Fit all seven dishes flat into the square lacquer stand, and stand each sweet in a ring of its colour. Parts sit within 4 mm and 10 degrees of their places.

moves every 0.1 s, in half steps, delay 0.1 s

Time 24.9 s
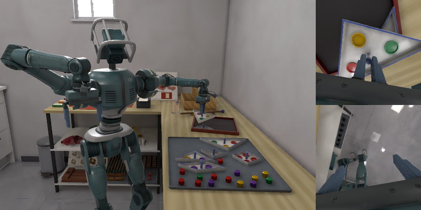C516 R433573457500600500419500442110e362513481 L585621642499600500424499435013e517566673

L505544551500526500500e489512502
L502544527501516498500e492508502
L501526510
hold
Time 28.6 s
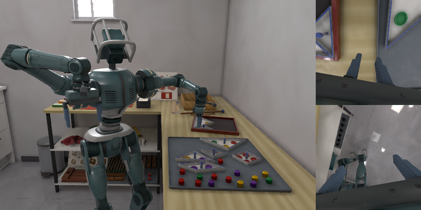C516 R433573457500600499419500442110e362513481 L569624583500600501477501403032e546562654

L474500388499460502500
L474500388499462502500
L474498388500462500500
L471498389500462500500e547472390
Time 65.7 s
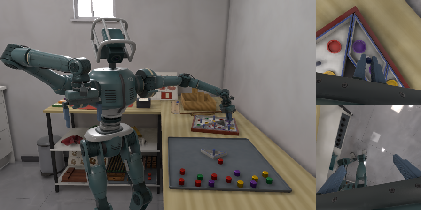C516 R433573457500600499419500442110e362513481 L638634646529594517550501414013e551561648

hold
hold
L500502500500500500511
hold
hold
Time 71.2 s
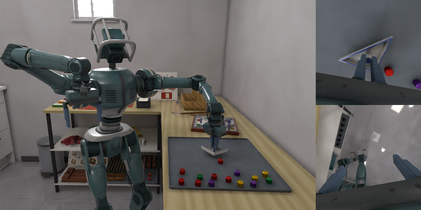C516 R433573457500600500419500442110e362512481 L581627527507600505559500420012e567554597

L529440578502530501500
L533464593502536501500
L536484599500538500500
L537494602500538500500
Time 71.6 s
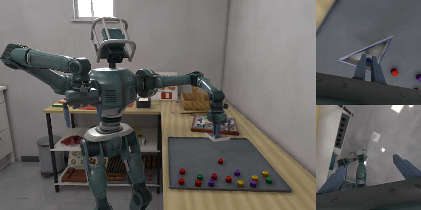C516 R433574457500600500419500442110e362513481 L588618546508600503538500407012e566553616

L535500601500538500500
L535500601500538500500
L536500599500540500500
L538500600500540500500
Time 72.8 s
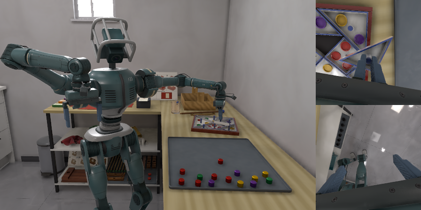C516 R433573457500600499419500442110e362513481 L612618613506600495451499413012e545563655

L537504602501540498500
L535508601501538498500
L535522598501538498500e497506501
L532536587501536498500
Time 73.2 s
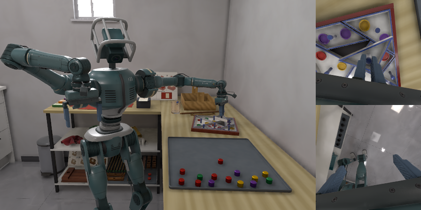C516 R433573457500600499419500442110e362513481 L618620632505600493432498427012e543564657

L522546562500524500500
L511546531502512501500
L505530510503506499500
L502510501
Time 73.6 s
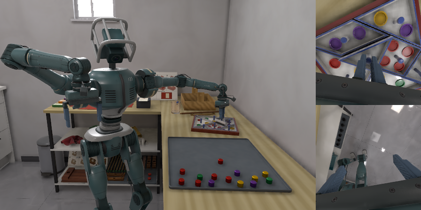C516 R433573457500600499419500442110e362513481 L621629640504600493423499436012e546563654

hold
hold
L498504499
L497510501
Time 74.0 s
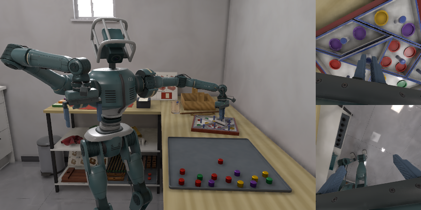C516 R433573457500600499419500442110e362513481 L621629640504600493423499436012e545563655

L497516501
L498518499
L501518498498500499500
L500516500
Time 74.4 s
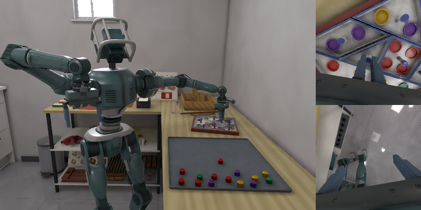C516 R433574457500600499419500442110e362513481 L621633640504600493423499436012e546563654

L500514500
L500510500
hold
hold
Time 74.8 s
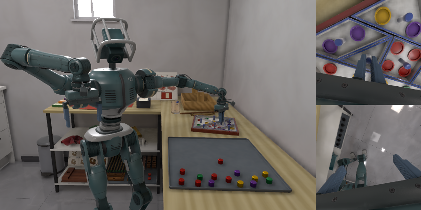C516 R433574457500600499419500442110e362513481 L621635640504600493423499436012e546563654

hold
L500500500500500500511
hold
hold
hold
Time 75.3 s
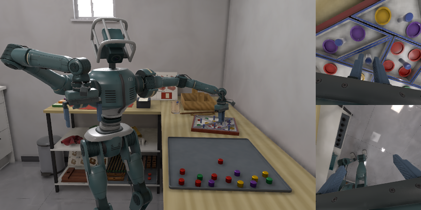C516 R433574457500600499419500442110e362513481 L621635640505600493423499436023e546563654

L498488499
L499464497
L495448475498500499500
L488448438497500498500e489508510
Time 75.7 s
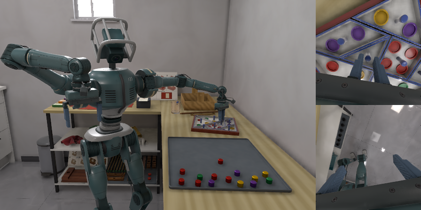C516 R433573457500600499419500442110e362513481 L620627637505600492423499436023e545563656

L481460407495500497500
L477476395493500496500
L475492391493500496513
L475498387493500496500
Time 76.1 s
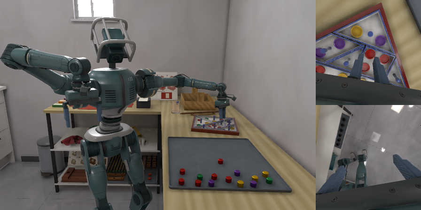C516 R433573457500600499419500442110e362513481 L615623614509599488423499436029e544564656

L475500387493500496500
L476500390493502496500
L476498390493502496500
L476500390493500496500
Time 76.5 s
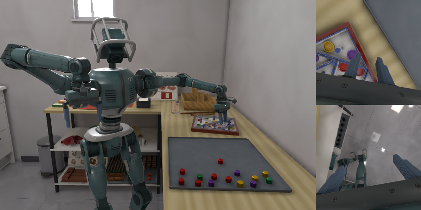C516 R433573457500600499419500442110e362513481 L610623591512598484423499436036e548562652

L476500390492500495500
L475500391493500496500
L475498391493500496500
L474498388493502496500
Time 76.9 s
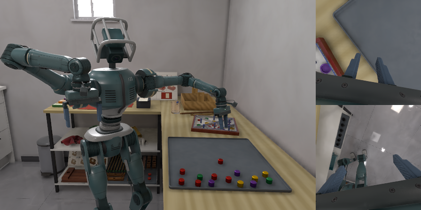C516 R433573457500600499419500442110e362513481 L605623567516597480423499436036e555559643

L476500390493502496500
L476500390494500494500e531482432
L477500391494500494500e530480427
L476498390492502495500e527480425
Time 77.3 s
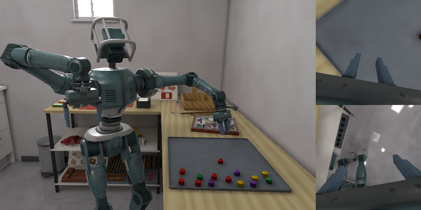C516 R433573457500600499419500442110e362512481 L601623547519595476423500437036e562555628

L477498391492500495500
L476498390493500496500
L475502391494500494500
L475500391494502494500
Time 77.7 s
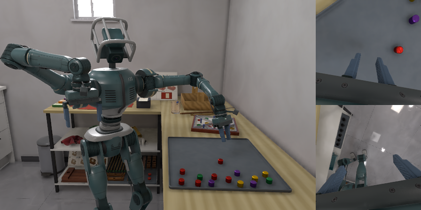C516 R433573457500600499419500442110e362512481 L596623523523593472423500437036e567553610

L476498390493502496500
L476498390493500496500e498496404
L476500392494500494500e491496406
L477500391494500494500e484502402
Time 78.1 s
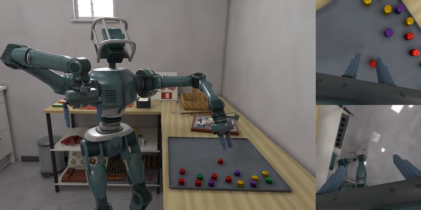C516 R433573457500600499419500442110e362512481 L590622497527591468422500437036e566553589

L477502391493500496500e478506405
L476502390492502495500
L476512392493502493500
L476530399494500494500
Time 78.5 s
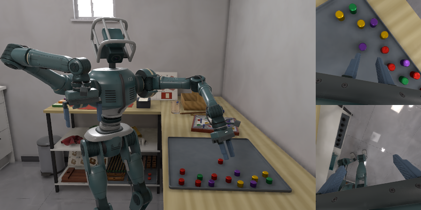C516 R433573457500600499419500442110e362513481 L585624476529588464422500438036e560555568

L482542420495500497500
L491548454497500498500
L497538482
L500518496
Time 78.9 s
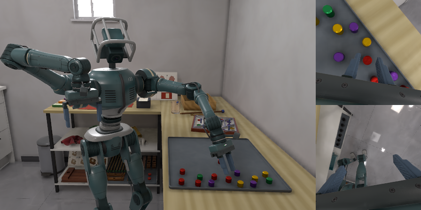C516 R433574457500600499419500442110e362513481 L583632465531587462422500437036e553563557

hold
L502500501
hold
L502504501
L502508501
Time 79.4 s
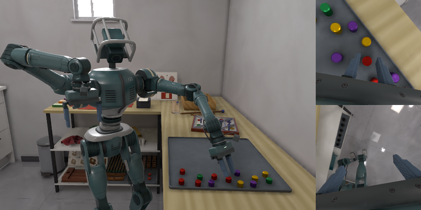C516 R433573457500600499419500442110e362513481 L583633465531587462422500438036e553563556

L500512500498500499497
L500516500498500499496
L499518502
L500512500500500500497
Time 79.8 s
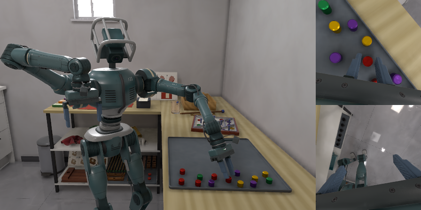C516 R433574457500600499419500442110e362513481 L583636465531587461422500438032e553565556

L500506500
L500502500500500500497
hold
L500500500500500500497
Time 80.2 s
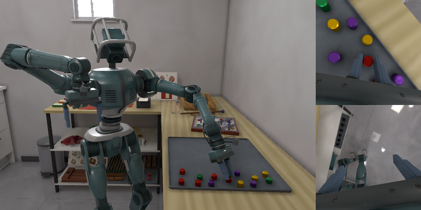C516 R433573457500600499419500442110e362513481 L583637465531587461422500437026e553565556

hold
L500496500
L500476500
L502452504
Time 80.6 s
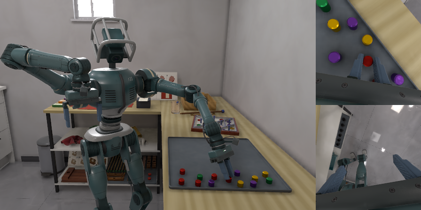C516 R433574457500600500419500442110e362513481 L583635465531587461422500438024e553564556

L507430526500498500500
L512424552502496501500
L519440578502494501500
L522464595500492500500e538460589
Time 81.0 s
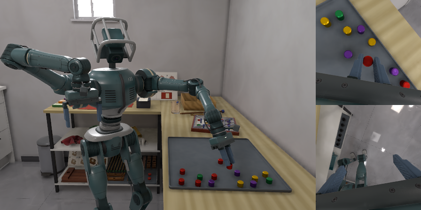C516 R433573457500600500419500442110e362513481 L585621474532587462423500436024e560555568

L525484606500490500500
L523494609502490501500
L524502610502490501500
L525502609500492500500
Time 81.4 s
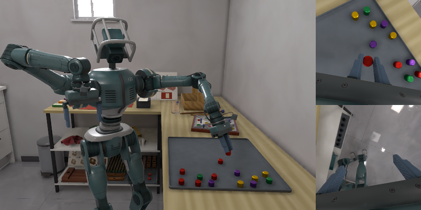C516 R433573457500600500419500442110e362513481 L590619497535587464428500430024e566551589

L525502609500492500500
L524500608502490501500
L524502608502490501500
L525500606500490500500
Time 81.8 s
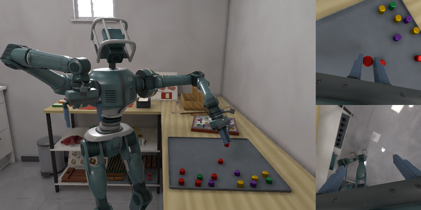C516 R433574457500600500419500442110e362513481 L595619520537587467433500426024e567552611

L526500607500490500500
L525500606500492500500
L525500606500492500500
L525500606500490500500
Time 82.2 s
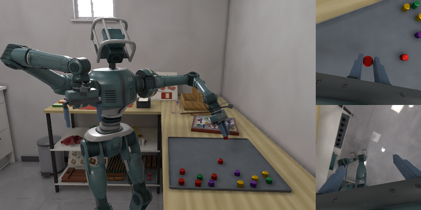C516 R433574457500600500419500442110e362513481 L601619546540586469439500421024e561556632

L525500606500490500500
L526500607502490501500
L526500607502490501500
L526502607500490500500e444532566
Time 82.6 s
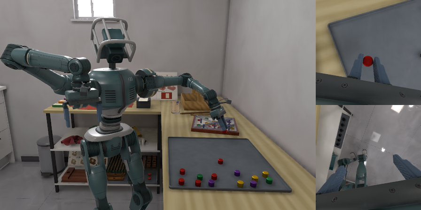C516 R433573457500600500419500442110e362513481 L606619566541587472444500417024e551561649

L525502609500490500500
L525500609500492500500
L525500609500492500500
L526500607500490500500
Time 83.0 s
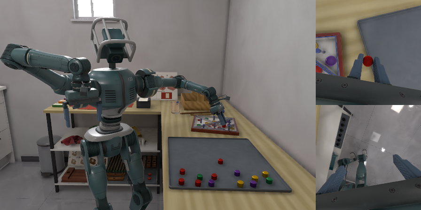C516 R433574457500600500419500442110e362513481 L612619592543587474450499413024e539567660

L526500607500490500500e455520530
L525500609503490499500e458522525
L525502609503490499500
L525500609500490500500
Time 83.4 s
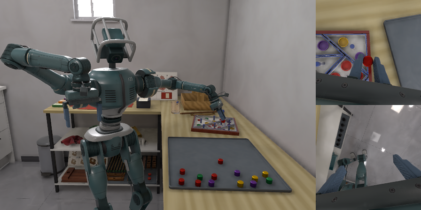C516 R433574457500600499419500442110e362513481 L617619612544587478455500410024e529571666

L526500607500490500500
L526500607500490500500e480510509
L525500609500490500500e484510506
L525500609501490498500e491508504
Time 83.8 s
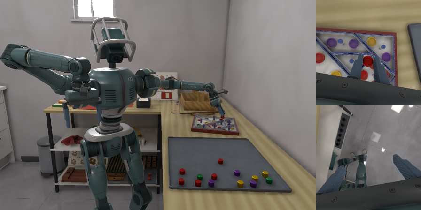C516 R433574457500600500419500442110e362513481 L622619635545587480462498408024e525572668

L525504609503490499500e498506499
L525508606502490501500
L524524601500490500500
L520540591501492498500
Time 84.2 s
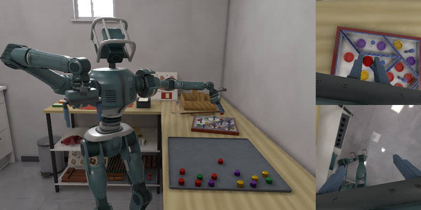C516 R433573457500600499419500442110e362512481 L627622658546587483468498405024e526573668

L513548561503494499500
L507546530
L502528511
L501510503
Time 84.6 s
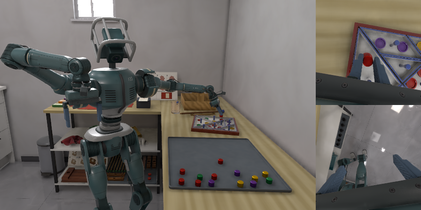C516 R433574457500600500419500442110e362513481 L629630667547587485471499404024e529575666

Le501508498
hold
hold
L504508498
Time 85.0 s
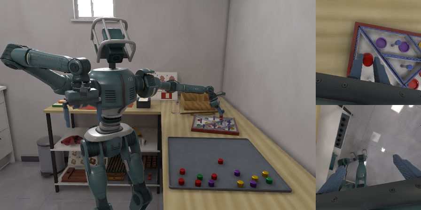C516 R433573457500600499419500442110e362513481 L629631666547587485471500404024e529576666

L509514496
L509514496
L507512497
L503512499
